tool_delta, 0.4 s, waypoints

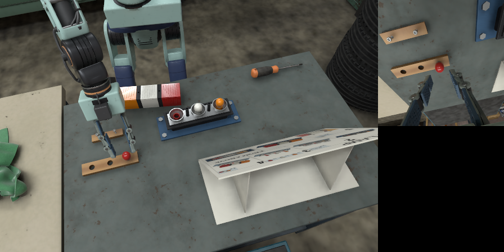R -214 638 306, 11 91 -39, 96 0 27, 45. Camera 720, -3 86 50, 100 4 0

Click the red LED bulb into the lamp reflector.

R514500531500500501492
